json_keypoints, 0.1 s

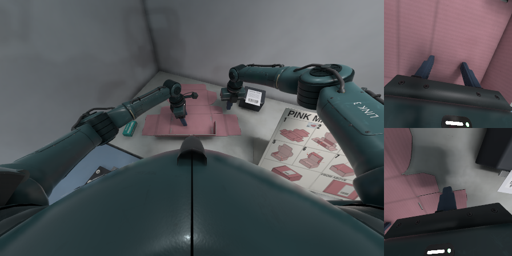R 597 -205 41, 1 -5 -100, 3 -100 5, 0. L 535 38 16, 0 -22 -98, -100 -1 0, 64. Base. Head 0 56. Camera 97 0 569, 56 0 -83, 0 -100 0
{"right": {"points": [596.2, -199.7, 160.8, 596.9, -195.3, 40.5, 597.6, -215.3, 41.4]}, "left": {"points": [534.8, 64.4, 133.6, 493.0, 37.9, 16.4, 577.4, 39.0, 16.4]}, "base": [0.0, 0.0, 0.000], "head": [0.000, 0.977]}

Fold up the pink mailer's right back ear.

{"right": {"points": [602.6, -199.1, 141.2, 604.0, -194.8, 20.8, 604.0, -214.8, 21.8]}, "left": {"points": [533.2, 65.1, 115.7, 489.9, 39.3, -1.2, 574.7, 39.9, -2.0]}, "base": [0.1, 0.1, 0.000]}
